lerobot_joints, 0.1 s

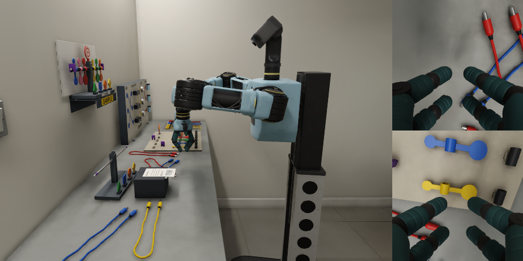R joints 106 55 -111 101 -83 80 24, 486 -258 99, 0 0 -100, -94 -33 0, 21, tips 19 -18 131, 19 18 131, -19 18 131, -19 -18 131. L joints 100 22 -102 102 -83 80 98, 422 23 104, 0 0 -100, 95 33 0, 11, tips 19 14 131, 19 -14 131, -19 -14 131, -19 14 131. Torso joints 694. Base. Camera 171 1157 470, 16 -96 -24, -99 -17 0
{"right_j1.pos": 105.6, "right_j2.pos": 54.5, "right_j3.pos": -111.5, "right_j4.pos": 100.7, "right_j5.pos": -82.8, "right_j6.pos": 79.8, "right_j7.pos": 24.4, "right_grip.pos": 18, "right_thumb_x.pos": 18.6, "right_thumb_y.pos": -18.5, "right_thumb_z.pos": 131.3, "right_index_x.pos": 18.6, "right_index_y.pos": 18.3, "right_index_z.pos": 131.2, "right_middle_x.pos": -18.6, "right_middle_y.pos": 17.6, "right_middle_z.pos": 130.8, "right_ring_x.pos": -18.6, "right_ring_y.pos": -17.7, "right_ring_z.pos": 130.9, "left_j1.pos": 100.3, "left_j2.pos": 22.1, "left_j3.pos": -101.9, "left_j4.pos": 102.4, "left_j5.pos": -82.7, "left_j6.pos": 80.0, "left_j7.pos": 97.8, "left_grip.pos": 10, "left_thumb_x.pos": 18.6, "left_thumb_y.pos": 13.8, "left_thumb_z.pos": 130.9, "left_index_x.pos": 18.6, "left_index_y.pos": -13.7, "left_index_z.pos": 131.2, "left_middle_x.pos": -18.6, "left_middle_y.pos": -13.8, "left_middle_z.pos": 131.1, "left_ring_x.pos": -18.6, "left_ring_y.pos": 13.8, "left_ring_z.pos": 130.7, "t1.pos": 693.9, "forward.pos": 0.0, "left.pos": 0.0, "turn_left.pos": 0.0}

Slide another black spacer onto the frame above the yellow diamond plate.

{"right_j1.pos": 105.6, "right_j2.pos": 54.5, "right_j3.pos": -111.4, "right_j4.pos": 100.7, "right_j5.pos": -82.8, "right_j6.pos": 79.8, "right_j7.pos": 24.4, "right_grip.pos": 18, "right_thumb_x.pos": 18.6, "right_thumb_y.pos": -19.1, "right_thumb_z.pos": 131.2, "right_index_x.pos": 18.6, "right_index_y.pos": 18.7, "right_index_z.pos": 131.2, "right_middle_x.pos": -18.6, "right_middle_y.pos": 17.1, "right_middle_z.pos": 130.7, "right_ring_x.pos": -18.6, "right_ring_y.pos": -18.0, "right_ring_z.pos": 131.0, "left_j1.pos": 99.6, "left_j2.pos": 19.0, "left_j3.pos": -101.7, "left_j4.pos": 100.8, "left_j5.pos": -82.4, "left_j6.pos": 79.9, "left_j7.pos": 99.7, "left_grip.pos": 10, "left_thumb_x.pos": 18.6, "left_thumb_y.pos": 13.8, "left_thumb_z.pos": 130.9, "left_index_x.pos": 18.6, "left_index_y.pos": -13.8, "left_index_z.pos": 131.1, "left_middle_x.pos": -18.6, "left_middle_y.pos": -13.7, "left_middle_z.pos": 131.1, "left_ring_x.pos": -18.6, "left_ring_y.pos": 13.7, "left_ring_z.pos": 130.8, "t1.pos": 694.0, "forward.pos": 0.0, "left.pos": 0.1, "turn_left.pos": 0.0}
